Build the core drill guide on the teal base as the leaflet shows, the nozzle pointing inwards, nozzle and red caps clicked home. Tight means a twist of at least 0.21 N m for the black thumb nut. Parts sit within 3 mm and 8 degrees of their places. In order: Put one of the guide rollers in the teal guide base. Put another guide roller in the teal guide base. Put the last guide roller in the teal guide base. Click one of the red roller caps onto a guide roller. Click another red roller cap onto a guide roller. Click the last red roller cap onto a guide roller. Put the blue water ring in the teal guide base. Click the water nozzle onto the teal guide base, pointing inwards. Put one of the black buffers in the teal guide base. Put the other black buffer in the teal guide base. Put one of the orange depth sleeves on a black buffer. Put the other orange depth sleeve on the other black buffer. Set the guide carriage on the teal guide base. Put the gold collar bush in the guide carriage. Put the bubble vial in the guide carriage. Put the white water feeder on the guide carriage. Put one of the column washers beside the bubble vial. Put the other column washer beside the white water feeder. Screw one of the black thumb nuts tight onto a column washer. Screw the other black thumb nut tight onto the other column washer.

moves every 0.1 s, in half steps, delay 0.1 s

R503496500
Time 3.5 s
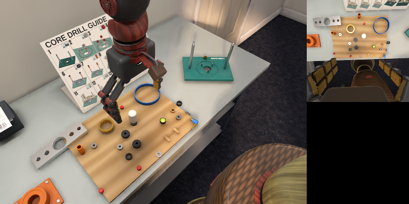C551 R483608342500600500573500568133e549470296

R503502500
R503512500e494516503
R503526500e497532503
R504540498e497546503
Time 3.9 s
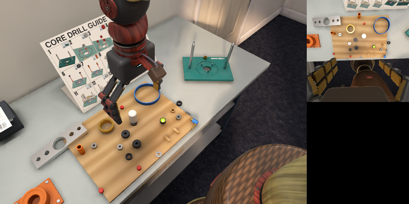C551 R483612342500600500573500568132e549473296

R503550500e492548506
R503554500e489548509
R503546500e492546506
R503540500e497544503
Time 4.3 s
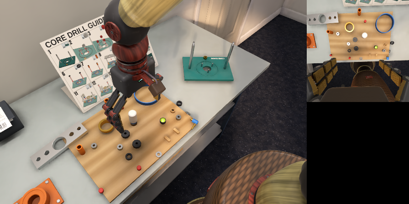C551 R483623342500600500573500568132e548482297

R503538500e499544501
R503540500e496546504
R503538500e497546503
R503540500e497546503
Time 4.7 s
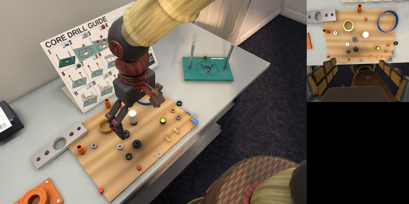C551 R483631342500600500573500568132e548491297

R503542500e496546504
R503540500e494544503
R503530500e500542500
R503516500e503532497
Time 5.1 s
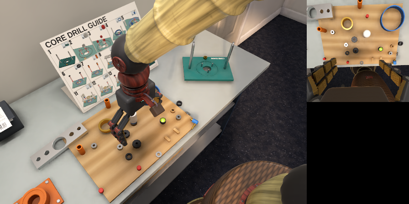C551 R483640342500600500573500568132e549500297

hold
hold
hold
hold
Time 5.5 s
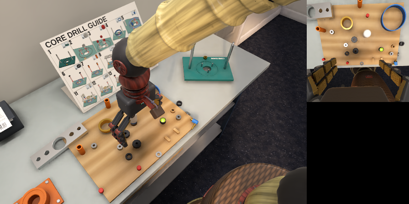C551 R483641342500600500573500568132e549502296

hold
R501478499500500500460
R496464499500502500460
R466480498501514501460
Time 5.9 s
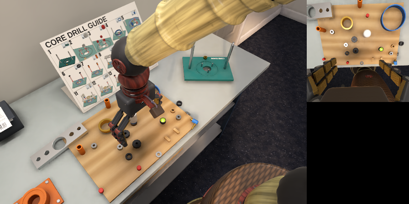C551 R482636342500600500574500567132e551501295

R438518496500526500500
R422554495499536499460
R426570497499538501460
R448574497500534503460
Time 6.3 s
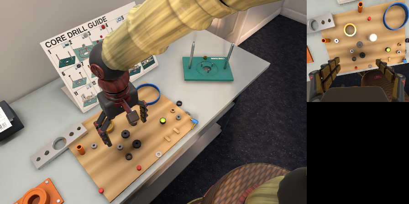C551 R467648341501600500588499547104e537507301

R467566497500524503460
R486552498500514503460
R497538497500504503460
R503518500500500503460
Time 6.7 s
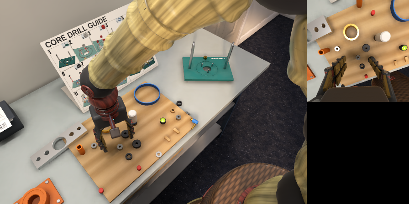C551 R463659340501600500592500539067e527512305

R503504500501500501466
hold
hold
hold
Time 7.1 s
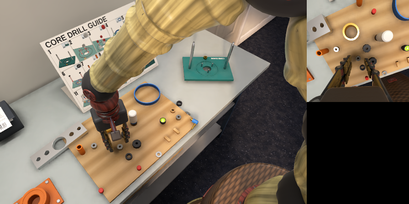C551 R463659340500600500592500539037e527512305

hold
R504496501
R506494500
hold
hold
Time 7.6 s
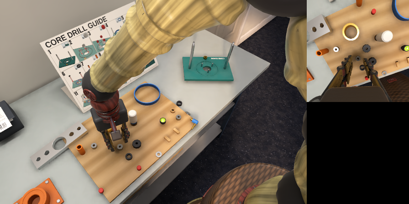C551 R464659340500600500592500539037e527512305

hold
R503510500
R503522500499498501500
R503528500
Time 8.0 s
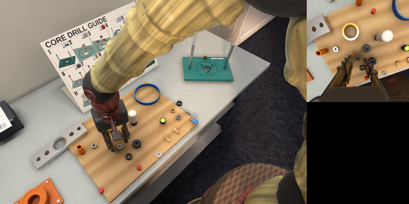C551 R464662340500600500592500540037e526513306

R500524500
R501520499
R503516500
R503508500
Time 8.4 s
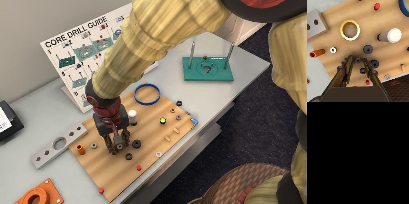C551 R464666340500600500592500540037e523515308

hold
hold
R503496500500500500473
hold
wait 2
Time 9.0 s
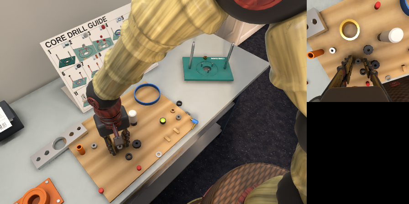C551 R464667340500600500592500540037e523515308

hold
hold
hold
hold
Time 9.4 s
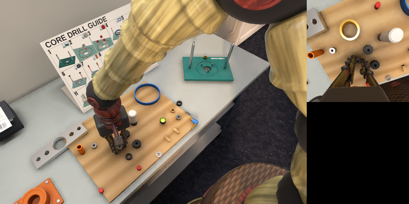C551 R464667340500600500592500540019e523515308

hold
hold
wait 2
R503474500
R507450504
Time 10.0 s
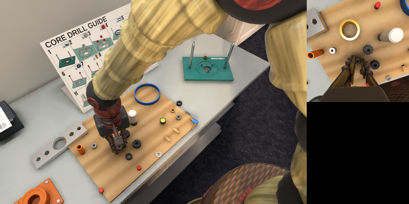C551 R464666340500600499592500540019e524515307

R523426519
R544422538
R561428558500502500500
R573444569
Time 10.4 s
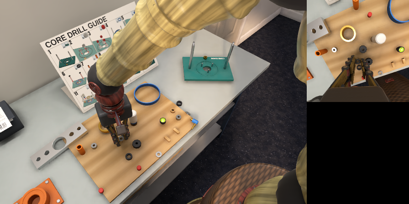C551 R471651347499600499592501539019e536508305

R577456576
R580464578500504497500
R583472581
R586478581501504499500
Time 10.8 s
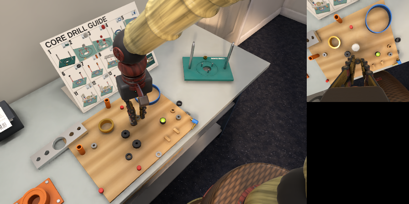C551 R485644361499600499593501537019e545506307

R586484581501504499500
R586486581503504497500
R586490581503504497500
R586492581501504499500
